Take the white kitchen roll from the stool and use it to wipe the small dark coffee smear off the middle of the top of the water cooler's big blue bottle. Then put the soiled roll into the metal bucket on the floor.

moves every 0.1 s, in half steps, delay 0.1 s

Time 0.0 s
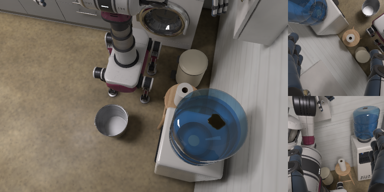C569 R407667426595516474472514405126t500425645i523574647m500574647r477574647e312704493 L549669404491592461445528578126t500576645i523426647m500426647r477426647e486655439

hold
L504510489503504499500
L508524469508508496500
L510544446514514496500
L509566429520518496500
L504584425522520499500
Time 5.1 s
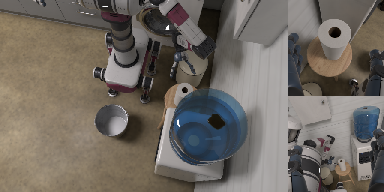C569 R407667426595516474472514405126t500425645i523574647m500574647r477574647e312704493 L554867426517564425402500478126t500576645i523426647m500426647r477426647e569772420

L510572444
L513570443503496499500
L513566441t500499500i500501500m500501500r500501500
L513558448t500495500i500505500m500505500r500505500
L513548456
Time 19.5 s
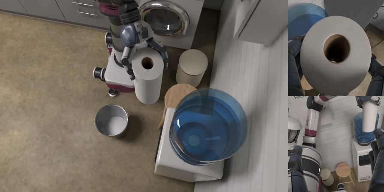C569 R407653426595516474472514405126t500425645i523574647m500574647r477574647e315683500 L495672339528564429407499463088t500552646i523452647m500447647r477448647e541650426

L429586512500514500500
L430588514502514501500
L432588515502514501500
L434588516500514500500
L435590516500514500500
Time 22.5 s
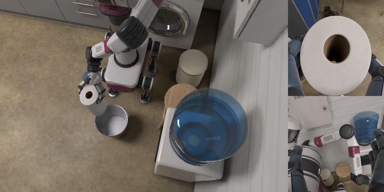C569 R407653426595516474472514405126t500425645i523574647m500574647r477574647e315683500 L422795361482566427403500525088t500552646i523452647m500447647r477448647e484697391

R499512502e501508503 L500510500e505514497
R500520500e503516503 L500518500e507522498
R500526500e503524503 L502526501e504528499
R500532500e501530503 L500532500e502532501
R500540500e501536503 L500540500e500540500
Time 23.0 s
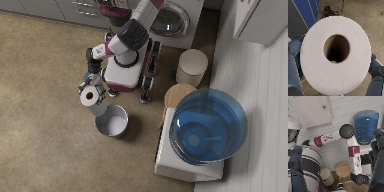C569 R407658426595516474472514405126t500425645i523574647m500574647r477574647e315688501 L422800361482566427403500525088t500552646i523452647m500447647r477448647e485703391

R500546500e501542503 L499546502e501546498
R501554498e499548502 L500554500e499552497
R501558498e497550501 L500558500e497554495
R499550497e498546499 L500552500e499548496
R499542497e499544497 L499544502502500501500e500544494
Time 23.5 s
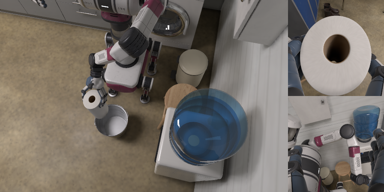C569 R407672426595516474472514405126t500425645i523574647m500574647r477574647e315700502 L422814361482566427403500525088t500552646i523452647m500447647r477448647e484717390

R499542497e498546493 L499542502e501542492
R501544498502500501500e495550490 L502544501e501544492
R499546497e493552489 L500546500e499546489
R499544497e493550489 L500544500e497544489
R499538497e494548487 L500538500e497538489
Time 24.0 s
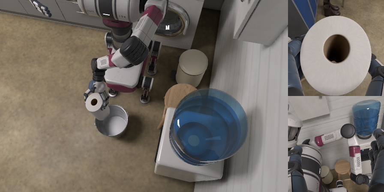C569 R407683425595516474472515405126t500425645i523574647m500574647r477574647e314713499 L422826362482567428403500525088t500552646i523452647m500447647r477448647e484729388

R501538498e492550485 L500540500e498542487
R499538497e492550485 L500540500e499542485
R499538496503500499500e493550483 L500540500503500499500e499542483
R499540496e492554480 L500540500e498542480
R499546496e491560478 L501546503e497550478
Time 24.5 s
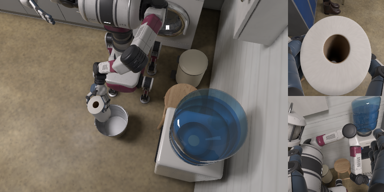C569 R407693425595516474472515405126t500425645i523574647m500574647r477574647e312724496 L422835362482567428403500525088t500552646i523452647m500447647r477448647e483737385

R499548497e489564475 L500548500e495552477
R499544497e489560475 L500546500e493550477
R501540498e490556473 L499540502e494548475
R501542498e490558473 L499542502e494550473
R499542497e488560473 L500544500e495550471
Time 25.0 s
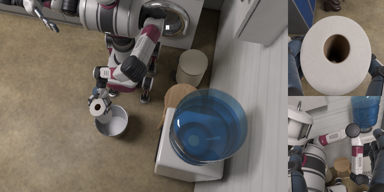C569 R407705424595516474472516405126t500425645i523574647m500574647r477574647e309743488 L422848362482568429403500525088t500552646i523452647m500447647r477448647e482753377

R499540497e491556472 L500542500e495550471
R500540500e491556472 L500540500500500500500e493548470
R500540500503498499500e489558471 L500540500e494552468
R498542499e489558469 L498540499e492554468
R500544500e489560469 L500542500e492556468
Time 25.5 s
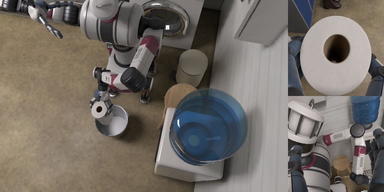C569 R406716423595516475472517406126t500425645i523574647m500574647r477574647e306758481 L422860362482568429403500525088t500552646i523452647m500447647r477448647e480767369

R501540503e489556469 L501540503e492554468
R501538503498500499500e491554470 L500536500e491554470
R501538503e491552470 L498536499e491554470
R501538504e491550470 L500536500e489554469
R500538506e491552470 L500536500e489558469
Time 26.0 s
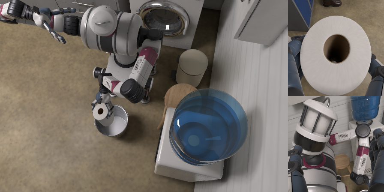C569 R407726424595516474472516405126t500425645i523574647m500574647r477574647e304770475 L422869362482568429403500525088t500552646i523452647m500447647r477448647e479779362

R502536507497498501500e492550468 L500534500498500499500e489558469
R502532507e492544466 L501528498e491556472
R502524507e494538466 L499520497497500501500e492546474
R502516507e497526478 L499512497e495534484
R502508507498498499500e499514491 L500506500497500501500e496518492
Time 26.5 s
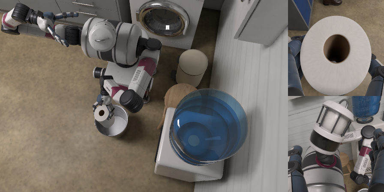C569 R407735425595516474472515405126t500425645i523574647m500574647r477574647e302784465 L422878362481567428403500525088t500552646i523452647m500447647r477448647e476795353

R503502509 L500500500e498506499
R501502503500500500500 L499500502
hold
hold
hold
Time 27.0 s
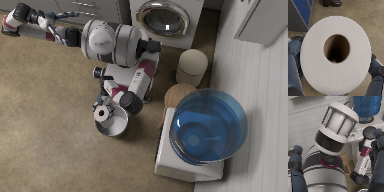C569 R407736427595516474472514405126t500425645i523574647m500574647r477574647e302784465 L422877361481566428403500525088t500552646i523452647m500447647r477448647e476795353

L499520508501508498500
L499540516501516498500
L496562526503526497500
L493576534505534497500
L492584537505538497500
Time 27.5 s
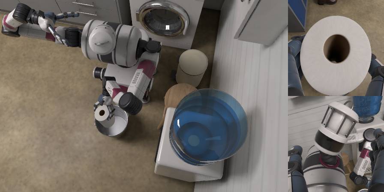C569 R407736426595516474472514405126t500425645i523574647m500574647r477574647e302784465 L421887365472567432408501538088t500552646i523452647m500447647r477448647e474801353

L490586537506540496500
L488586536504540495500
L486586535504540495500
L485586533506540496500
L484586528506538496500
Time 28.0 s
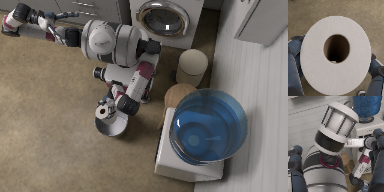C569 R407736426595516474472514405126t500425645i523574647m500574647r477574647e302784465 L417910375453571448427502569088t500552646i523452647m500447647r477448647e470814356

L488588523506538496500
L492590516506540496500
L499592510506540496500e501542511
L502594507505536497500e504548514
L503600505503524497500e508568520
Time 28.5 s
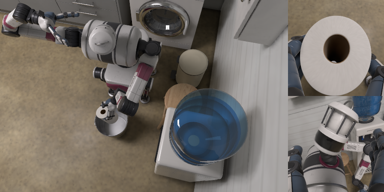C569 R407736426595516474472514405126t500425645i523574647m500574647r477574647e302784465 L415935380440574470456501590088t500552646i523452647m500447647r477448647e469827359

L506608502e512586527
L508614503e513596538
L508614503500500500500e516596547
L508612503e517594556
L506612502e516594565
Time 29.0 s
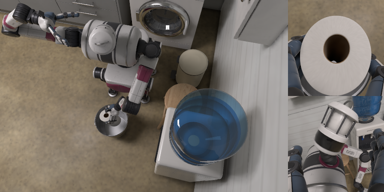C569 R407736426595516474472514405126t500425645i523574647m500574647r477574647e302784465 L415961381439575476464501593088t500552646i523452647m500447647r477448647e472846367

L506614502t500477499m500510500e518596578
L506612502e517596594
L506596500500498500500
L506578502
L504558499
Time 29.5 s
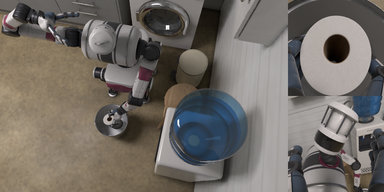C569 R407736426595516474472514405126t500425645i523574647m500574647r477574647e302784465 L417993382438575476464500593088t500552646i523452647m500447647r477448647e477875395

L503540499
L501518498
L500506500
hold
hold
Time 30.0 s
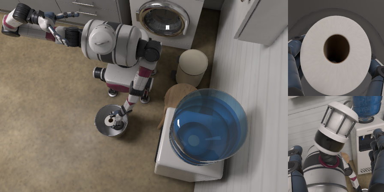C569 R407736426595516474472514405126t500425645i523574647m500574647r477574647e302784465 L418999382439575476463500593088t500552646i523452647m500447647r477448647e477881409

Lt500483500i500510499m500508500r500511500
Lt500494500i500503500m500503500r500504500
Lt500501500i500499500m500499500r500499500
Lt500502500i500498500m500498500r500498500
Lt500503500i500497500m500497500r500497500
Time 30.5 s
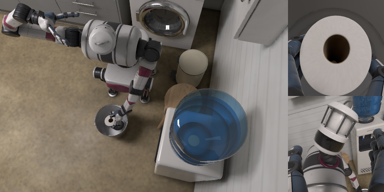C569 R407736426595516474472514405126t500425645i523574647m500574647r477574647e302784465 L417999382439575476463500593091t500554645i523450647m500445647r477447647e477881409

Lt500503500i500497500m500496500r500497500
Lt500510500i500488500m500488500r500490500
Lt500515500i500481499m500484500r500486500
Lt500513499i500484499m500490500
Lt500510499i500492500m500498500r500495500
